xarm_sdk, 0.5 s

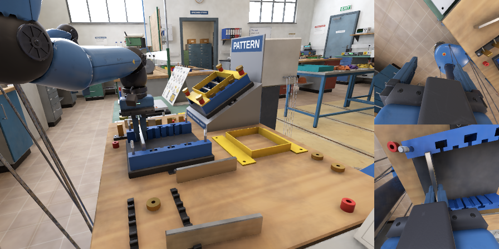R 303 -116 75, -1 0 -100, 82 -58 0, 10. L 337 299 175, 0 0 -100, 0 -100 0, 94. Base. Camera -64 -588 313, 74 58 -34, 60 -80 -4
right.set_servo_cartesian([303.2, -116.0, 74.8, -179.8, 0.3, 54.8])
right.set_gripper_position(88)
left.set_servo_cartesian([336.6, 298.6, 175.4, 179.9, -0.1, 0.0])
left.set_gripper_position(850)
base.move(0.0, 0.0, 0.0)

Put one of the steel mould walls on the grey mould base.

right.set_servo_cartesian([303.2, -116.0, 63.6, -179.8, 0.3, 54.9])
right.set_gripper_position(0)
left.set_servo_cartesian([336.6, 298.7, 175.3, 179.9, -0.1, 0.0])
base.move(0.1, -0.2, 0.0)
